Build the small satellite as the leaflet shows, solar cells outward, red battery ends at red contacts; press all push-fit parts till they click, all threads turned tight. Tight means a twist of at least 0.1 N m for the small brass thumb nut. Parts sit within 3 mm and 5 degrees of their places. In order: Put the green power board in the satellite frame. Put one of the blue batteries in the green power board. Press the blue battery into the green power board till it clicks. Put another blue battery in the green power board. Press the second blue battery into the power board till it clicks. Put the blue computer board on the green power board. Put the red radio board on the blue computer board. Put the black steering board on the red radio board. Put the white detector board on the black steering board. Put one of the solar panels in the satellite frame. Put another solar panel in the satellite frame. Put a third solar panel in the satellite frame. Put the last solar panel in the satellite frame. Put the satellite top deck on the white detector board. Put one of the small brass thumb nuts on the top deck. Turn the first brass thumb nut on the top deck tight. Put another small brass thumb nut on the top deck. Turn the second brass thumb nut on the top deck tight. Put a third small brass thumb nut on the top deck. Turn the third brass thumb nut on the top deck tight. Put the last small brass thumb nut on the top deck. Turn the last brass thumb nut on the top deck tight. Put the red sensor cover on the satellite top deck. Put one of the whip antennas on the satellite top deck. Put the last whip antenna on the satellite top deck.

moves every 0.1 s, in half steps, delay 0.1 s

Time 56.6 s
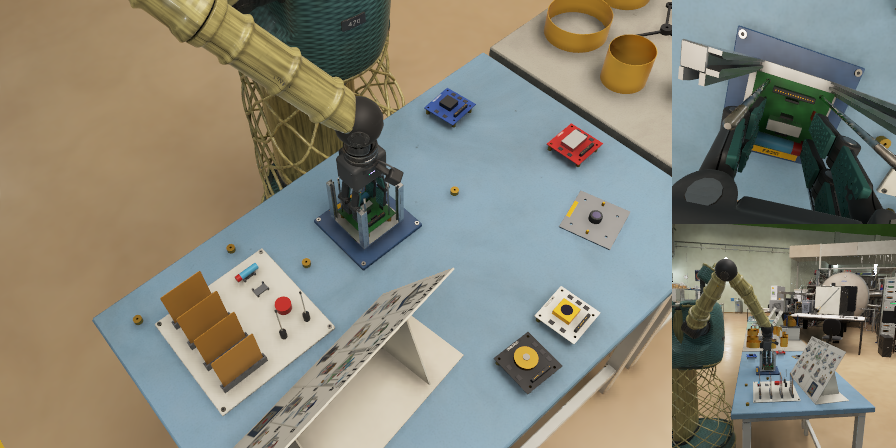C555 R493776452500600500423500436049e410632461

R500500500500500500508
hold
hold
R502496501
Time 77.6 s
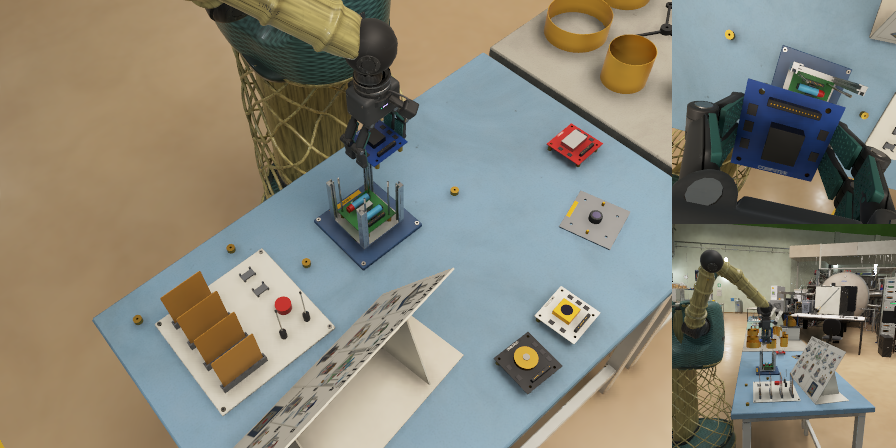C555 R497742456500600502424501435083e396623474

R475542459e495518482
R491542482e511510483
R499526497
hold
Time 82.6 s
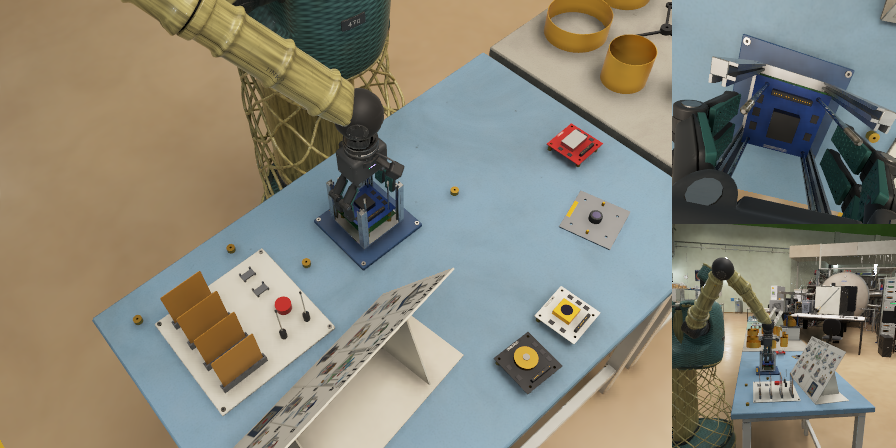C555 R494764451500600501423501436093e403629465

R508390503500500500509e452474542
R530408513e489474531
R559436523e532476517
R587476533e577480501
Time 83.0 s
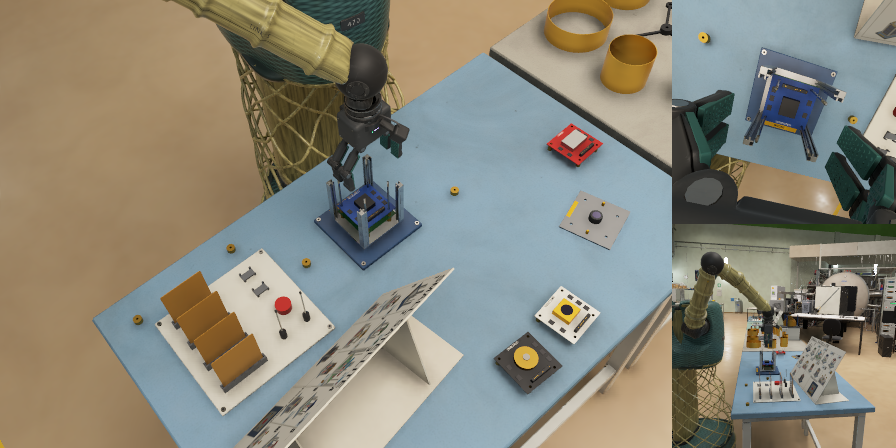C555 R500745454500600501423501436102e400623472

R602510538e609486490
R609528543e626492486
R612532545500498500500e629500489
R617532546e630506494
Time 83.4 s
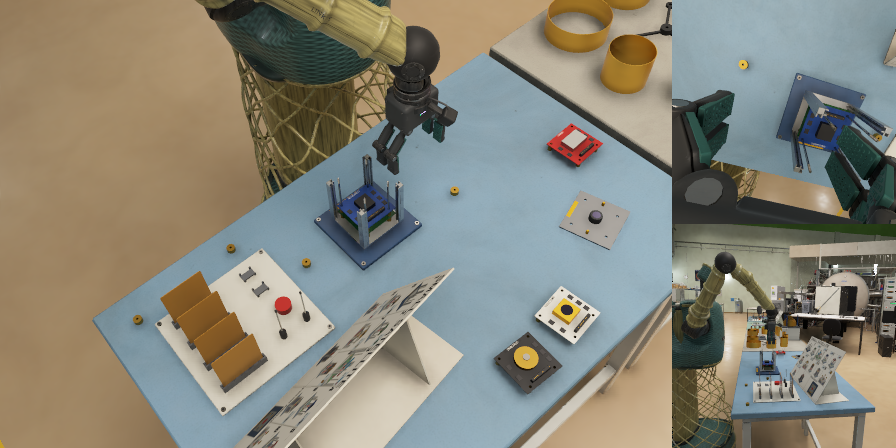C555 R519748461499600501423500436102e418621471

R618534547501498498500e628512497
R617534546e624516502
R617534546e620520505
R617532546499498497500e618524508
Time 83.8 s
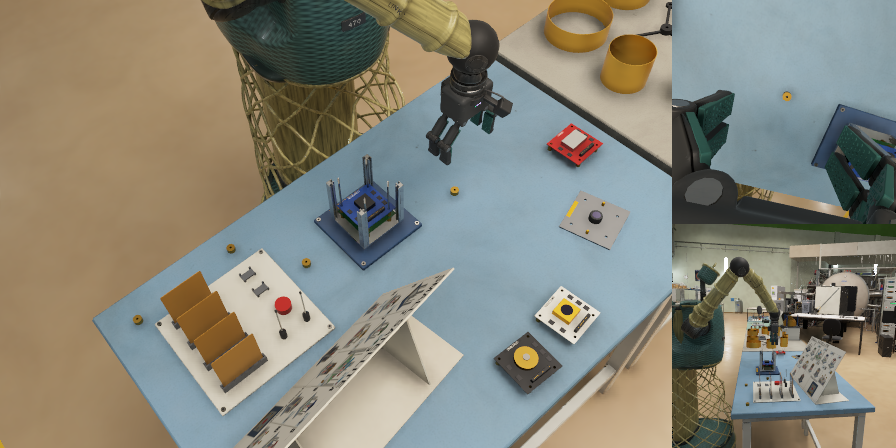C555 R544755471498600501424499435102e446623471

R617532546e615528513
R618534547e612534516
R617534546499498497500e610538519
R617532546e606542522
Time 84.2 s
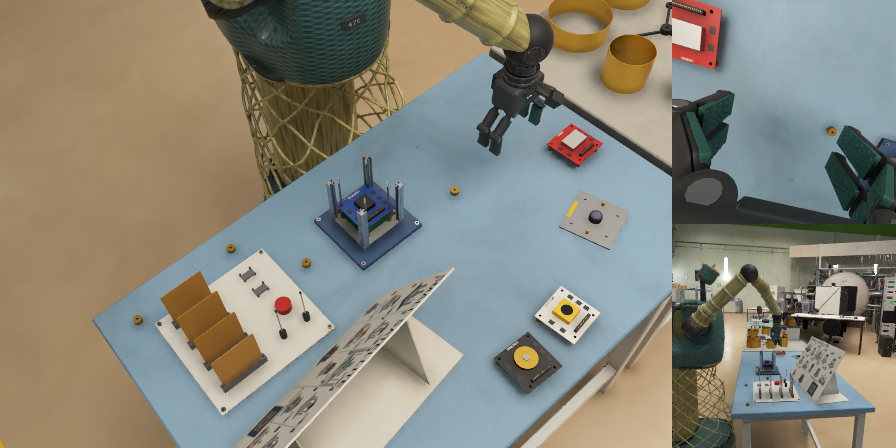C555 R572762482499600500425499434102e478631475

R617532546e604546525
R614534546e599548529
R607534542499498497500e592550529
R592538536e580550525
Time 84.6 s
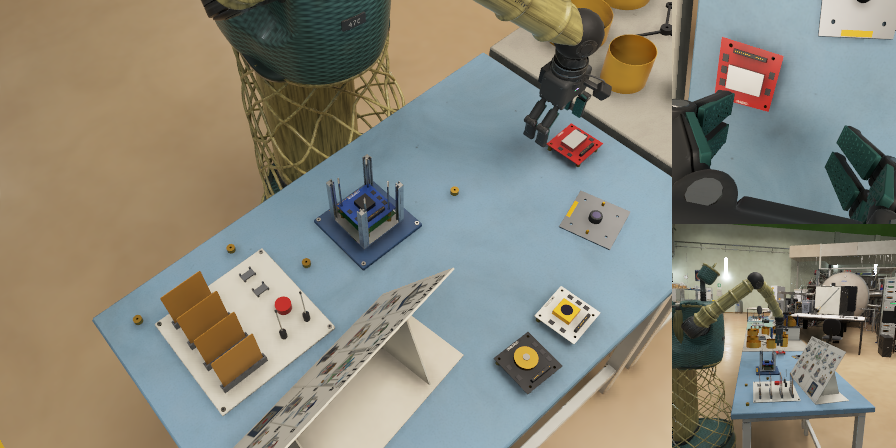C555 R596769491499600500425499434102e499641480

R570544528e566548521
R542546517e545538512
R518542505e527526504
R504524501e513514499
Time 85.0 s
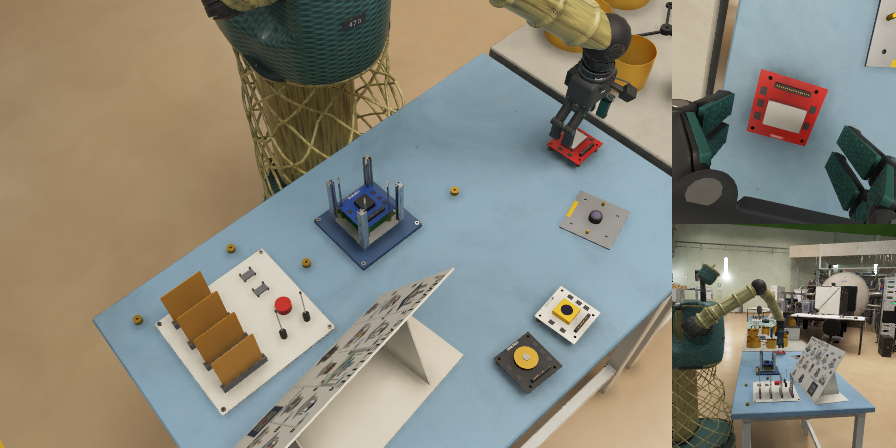C555 R607778495499600500425500433102e510650483

R500508500
hold
hold
R502514497
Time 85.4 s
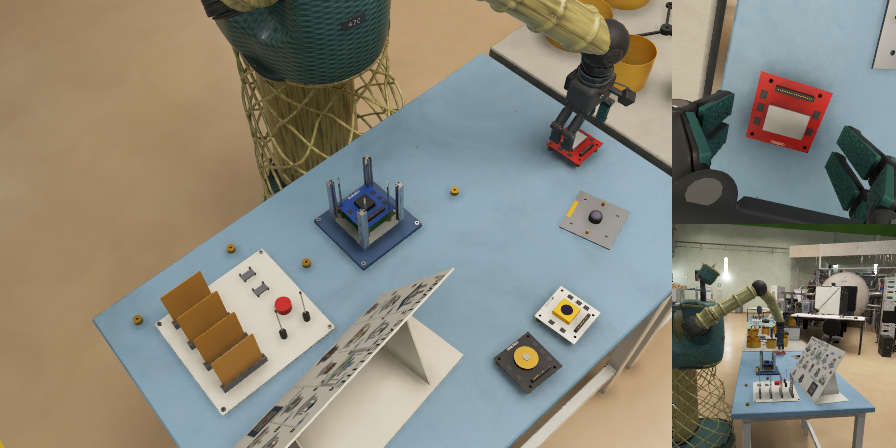C555 R607779495500600500425500433102e510650483

R502528494
R502538494
R502538494
R501534498
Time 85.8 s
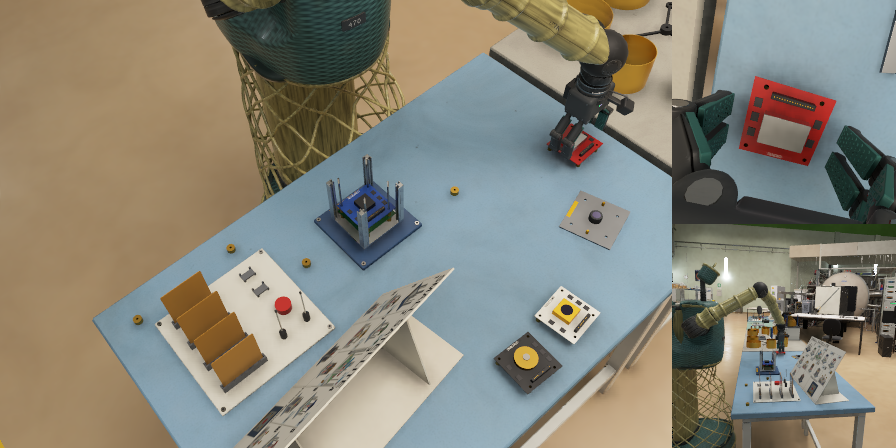C555 R607786494500600500425500433102e512653483

R500526500
R499514502
hold
R500500500
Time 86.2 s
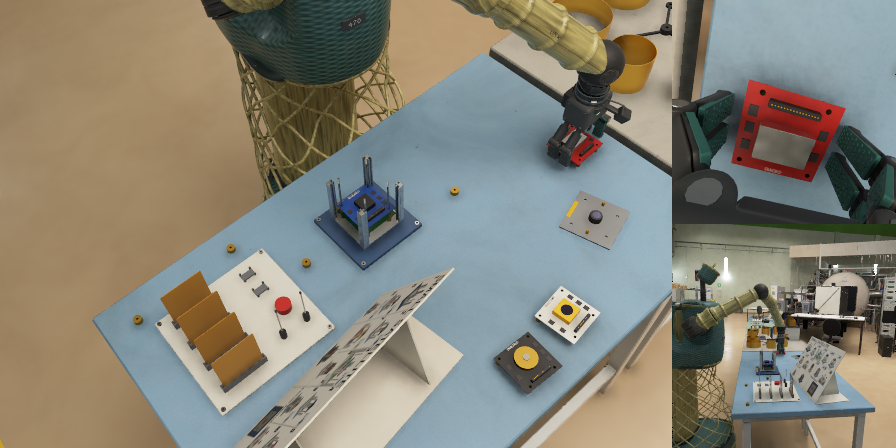C555 R607790494500600500425500433102e515656483

R498500499500498500460
R500500500500498500460
R500500500500500500460
R500498500500502500460
